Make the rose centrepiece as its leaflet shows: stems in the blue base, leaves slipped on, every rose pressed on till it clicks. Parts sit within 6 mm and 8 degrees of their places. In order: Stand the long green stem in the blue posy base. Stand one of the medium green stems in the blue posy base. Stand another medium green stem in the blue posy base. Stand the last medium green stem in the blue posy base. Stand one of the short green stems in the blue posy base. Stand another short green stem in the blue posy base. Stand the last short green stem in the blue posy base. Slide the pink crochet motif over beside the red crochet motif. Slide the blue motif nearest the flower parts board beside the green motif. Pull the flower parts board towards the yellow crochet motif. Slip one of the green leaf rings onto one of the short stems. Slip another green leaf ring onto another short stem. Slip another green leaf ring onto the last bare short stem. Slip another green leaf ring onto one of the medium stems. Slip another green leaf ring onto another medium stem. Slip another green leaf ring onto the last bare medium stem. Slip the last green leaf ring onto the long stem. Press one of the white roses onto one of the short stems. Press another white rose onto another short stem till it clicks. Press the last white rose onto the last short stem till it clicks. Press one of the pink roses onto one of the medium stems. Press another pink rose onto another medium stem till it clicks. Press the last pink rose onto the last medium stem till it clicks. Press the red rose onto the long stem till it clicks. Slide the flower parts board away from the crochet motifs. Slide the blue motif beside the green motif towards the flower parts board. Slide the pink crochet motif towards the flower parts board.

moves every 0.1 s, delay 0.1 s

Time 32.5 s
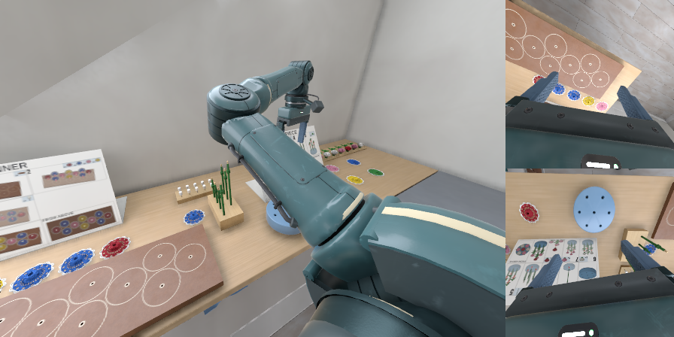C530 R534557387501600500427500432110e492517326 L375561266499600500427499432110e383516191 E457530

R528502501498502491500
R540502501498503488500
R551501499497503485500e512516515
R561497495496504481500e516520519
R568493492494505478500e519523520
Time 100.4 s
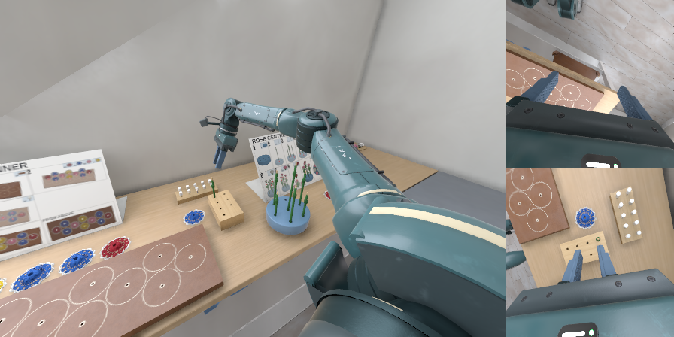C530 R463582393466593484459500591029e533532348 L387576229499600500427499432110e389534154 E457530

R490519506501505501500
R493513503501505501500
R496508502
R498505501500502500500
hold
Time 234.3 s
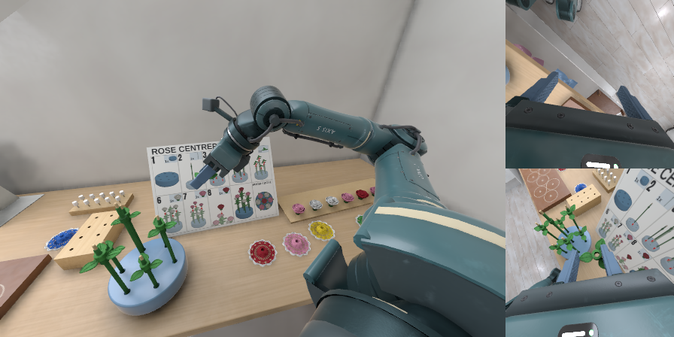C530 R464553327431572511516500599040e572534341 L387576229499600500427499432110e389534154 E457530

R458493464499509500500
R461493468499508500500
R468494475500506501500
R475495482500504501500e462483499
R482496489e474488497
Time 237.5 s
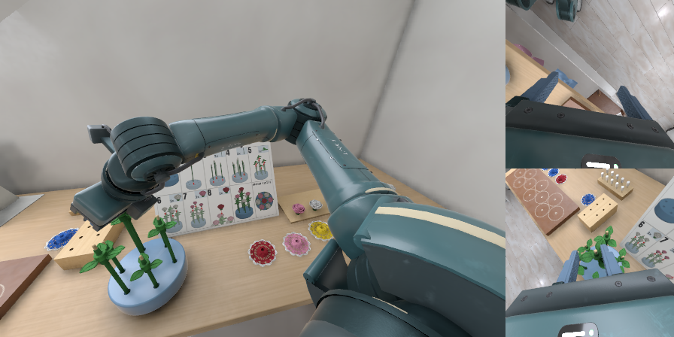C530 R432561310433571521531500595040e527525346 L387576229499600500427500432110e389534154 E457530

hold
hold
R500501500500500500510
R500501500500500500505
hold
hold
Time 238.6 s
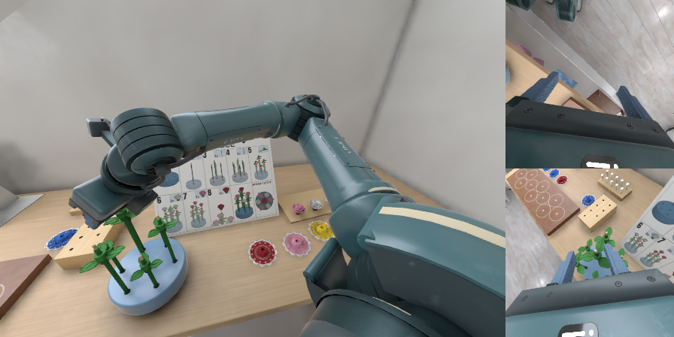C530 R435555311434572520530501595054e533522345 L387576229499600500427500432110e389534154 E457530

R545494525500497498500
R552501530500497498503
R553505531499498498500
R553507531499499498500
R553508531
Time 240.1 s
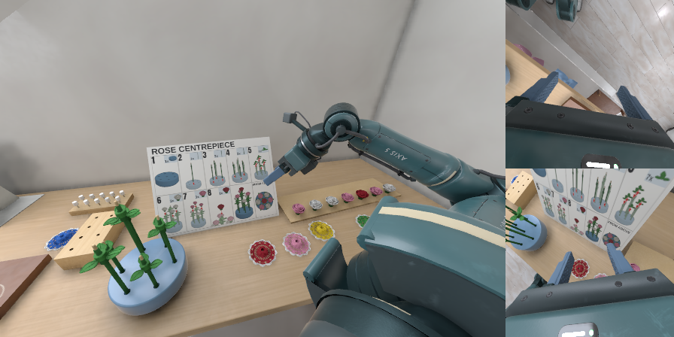C530 R520566354449579535558501582062e610553301 L387576229499600500427500432110e389534154 E457530

R556516520499522498500e511509464
R557516519499522498500e509505465
R557515519499522498500e506504471
R557515519498522499500e504504476
R556516519498522499500e503502480
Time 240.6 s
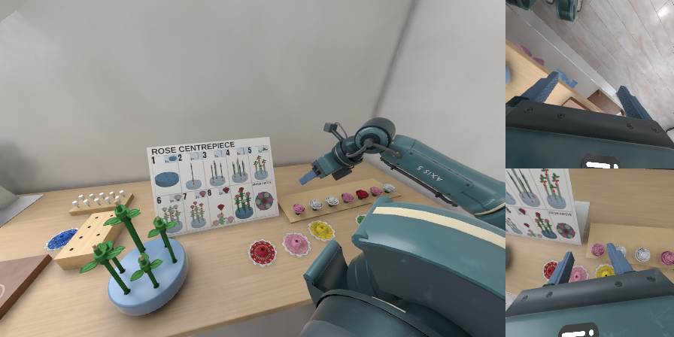C530 R550575365469581550585500552062e615557284 L387576229499600500427500432110e389534154 E457530

R556517519498522499500e502499485
R556517520498522499500e501499491
R557517520498521499500e500500496
R556516520499521499500e500499499
R556516520499521499500e500499502
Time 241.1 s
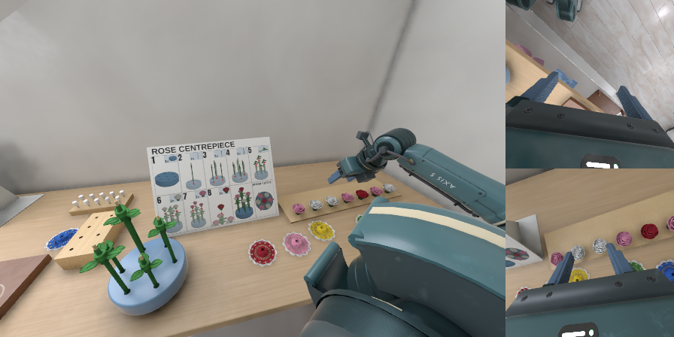C530 R581584376492583555599501514062e615557279 L387576229499600500427500432110e389534154 E457530

R556515521499520499500e499498509
R556516521498520500500e499498512
R555516521498520500500e498498517
R555515521498520500500e497497520
R555515522499520500500e496495523
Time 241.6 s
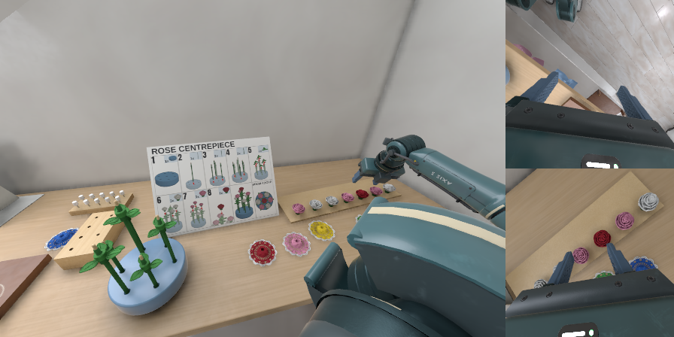C530 R612593387512585551597500476062e614556286 L387576229499600500427500432110e389534154 E457530

R555516522499520500500e494496528
R553515521499519500500e492496531
R549514520499518500500e489496534
R542512516499515500500e488495533
R532510514500512500500e488495530
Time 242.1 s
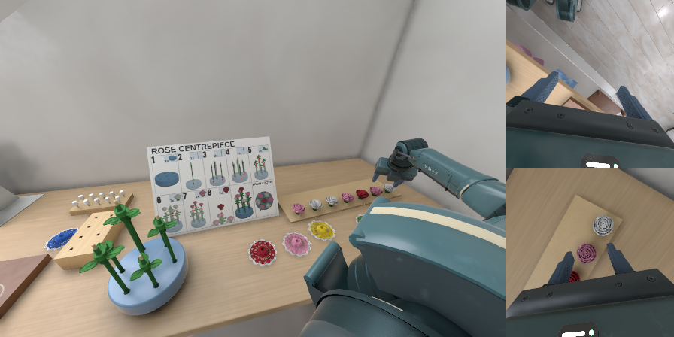C530 R640601397528587541583500444062e609553303 L387576229499600500427500432110e389534154 E457530

R523508511500508500500e488498523
R515505508500505500500
R509502505501504500500
R505501503
R503500502500501500500
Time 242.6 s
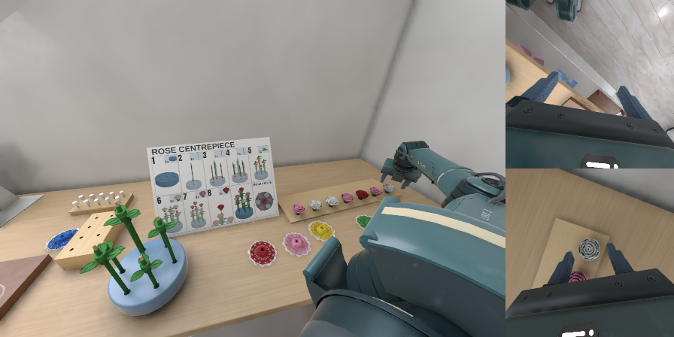C530 R651605401532587537575500434062e605553311 L387576229499600500427500432110e389534154 E457530

hold
hold
hold
hold
hold
R499503502
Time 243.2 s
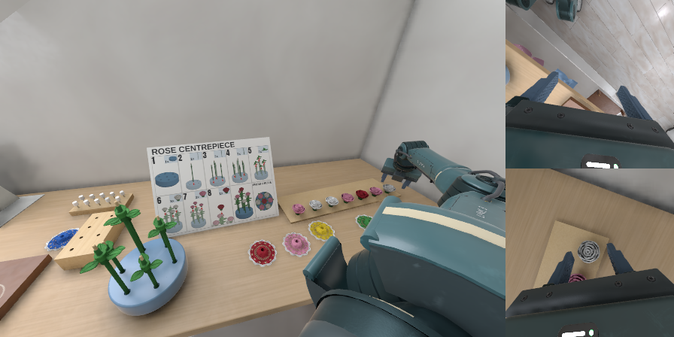C530 R651605401533587537575500434062e605552312 L387576229499600500427500432110e389534154 E457530

R498507503
R497511503
R498514502
R499515501
R500514501
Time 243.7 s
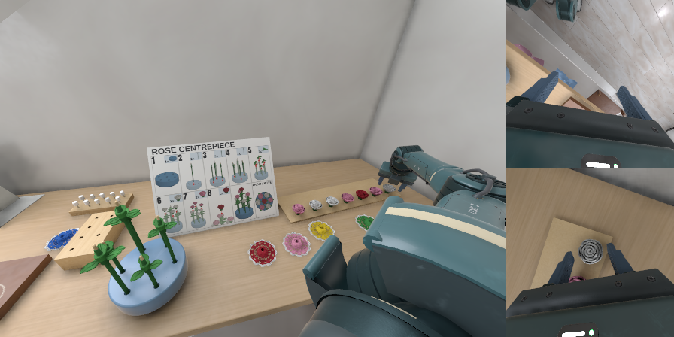C530 R650611402533587537575500434062e604553314 L387576229499600500427500432110e389534154 E457530

R500511500
R500508500
R500505500
R500502500
R499501500
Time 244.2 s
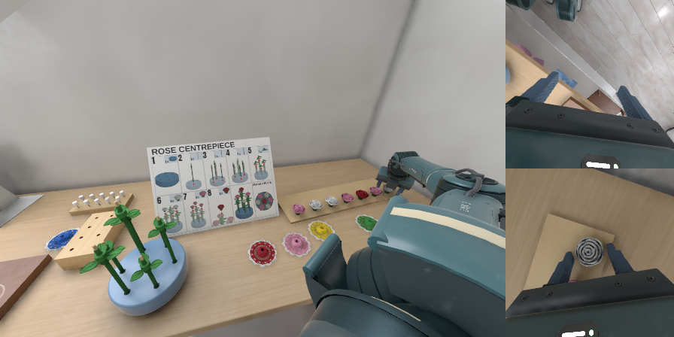C530 R650615403533587537575500434062e603553315 L387576229499600500427500432110e389534154 E457530

hold
hold
R500500500500500500460
R500500500500500500460
R500500500500500500460
R500500500500500500460
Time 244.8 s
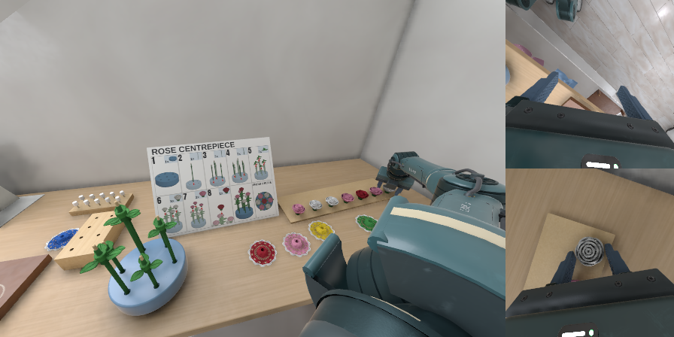C530 R650615402533587537575500434047e603553315 L387576229499600500427500432110e389534154 E457530

R500500500500500500490
R500500500500500500490
R500500500500500500490
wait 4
R500492500
R498484500500499500500
R488476499500492500500
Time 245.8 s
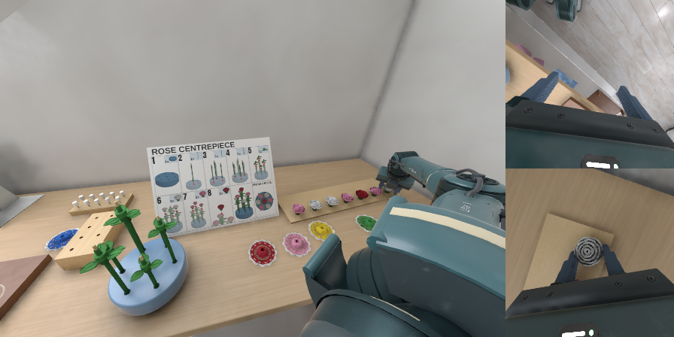C530 R650613402533587537575500434045e604553313 L387576229499600500427500432110e389534154 E457530

R477470498500484500500e513503477
R467467496500478500500e513506473
R458469494500473500500
R452474492500471500500
R449478489500470500500
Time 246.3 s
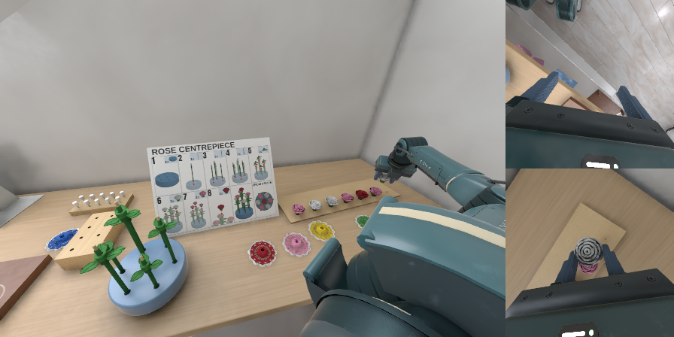C530 R636598401520587545592500460045e609554303 L387576229499600500427500432110e389534154 E457530

R445483486500470501500e506507482
R442488484499470501500
R440493482499471501500
R440497479499472501500e503505487
R441500478500473501500e502507489
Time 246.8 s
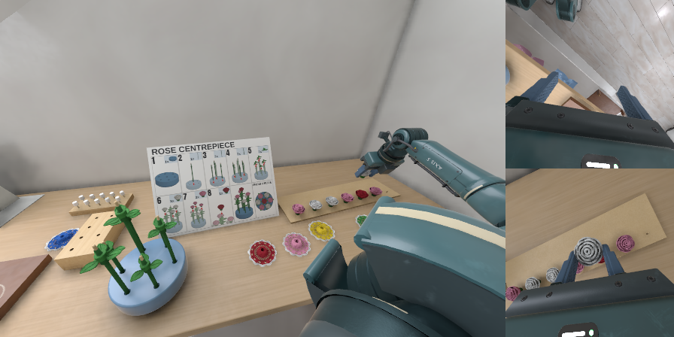C530 R607589393494587549599499513045e613556293 L387576229499600500427500432110e389534154 E457530

R441500478500474501500e501506492
R441500478499474501500e500504497
R440500478499473501500e499503502
R440498479499473501500e498501508
R440496479499472501500e497498513
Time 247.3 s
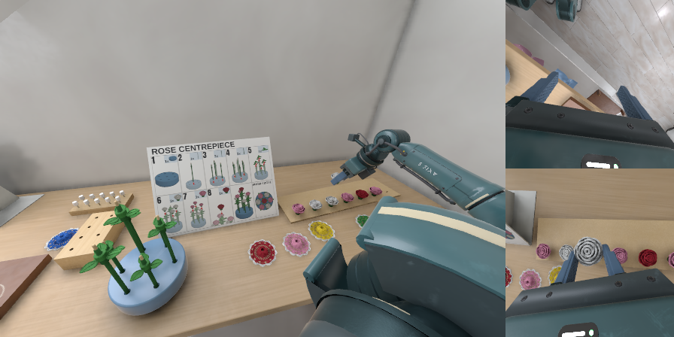C530 R573588380470587539579499562045e613558290 L387576229499600500427500432110e389534154 E457530

R440494480499471500500e495497519
R440492481500471500500e493496524
R441491482500472501500e491493528
R441491481499472501500e489491531
R441491481499471500500e485487536
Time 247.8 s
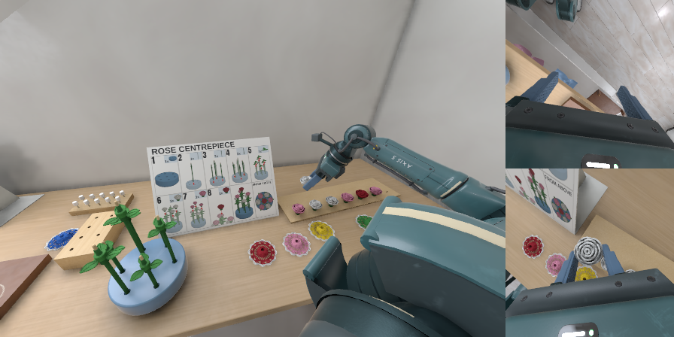C530 R544585371455587521541500591045e610556300 L387576229499600500427500432110e389534154 E457530

R442492481500472500500e482485537
R442494480500472501500e479484537
R443494480500473501500
R443494480500473500500
R442494480500473500500
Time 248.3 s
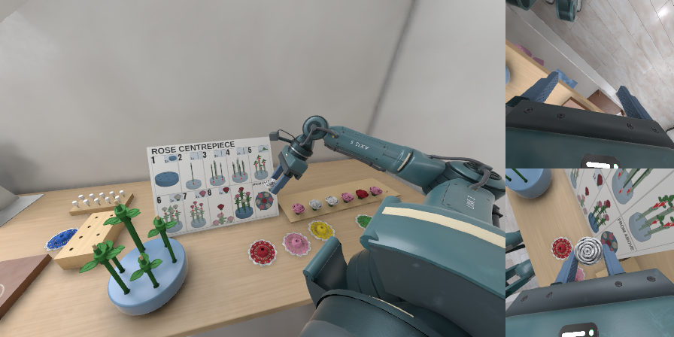C530 R512581360451587495490500599045e599548320 L387576229499600500427500432110e389534154 E457530

R442494480500473501500
R443494481500473501500e451479535
R443494481500474500500e445479532
R443493481500474500500e440479527
R444493481500473501500
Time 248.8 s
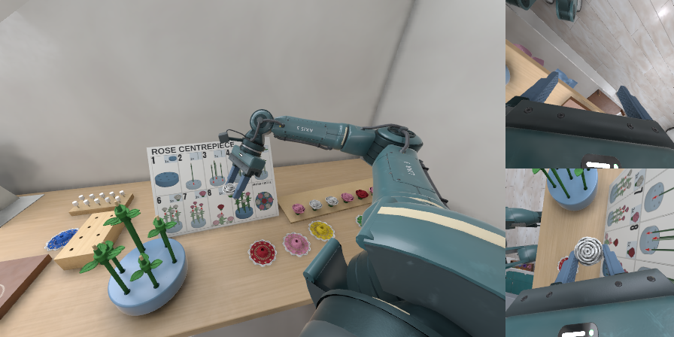C530 R478578348462587469438501579045e567534343 L387576229499600500427499432110e389534154 E457530

R444493482500474501500
R448494482500476500500
R453494484500478500500
R463495487500482501500
R472497490500487501500
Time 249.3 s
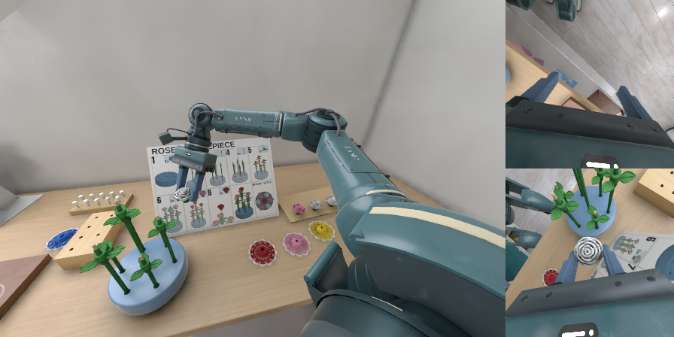C530 R450574339479587455410501543045e533531348 L387576229499600500427499432110e389534154 E457530

R480498493500491500500
R487499496500494500500
R492499498
R496499499500498501500
R498500499
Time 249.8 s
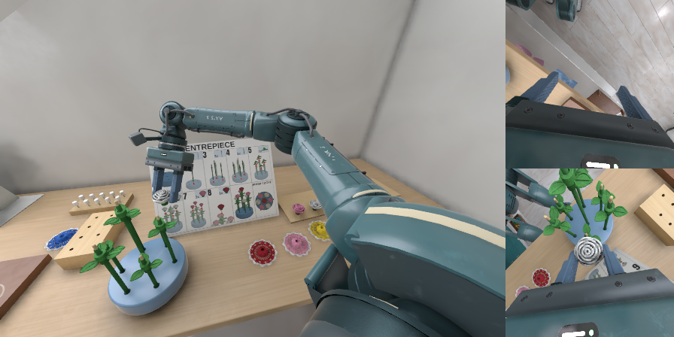C530 R442573336485587452405501531045e523531346 L387576229499600500427500432110e389534154 E457530

hold
hold
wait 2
R499500496
R498500491
R497500486
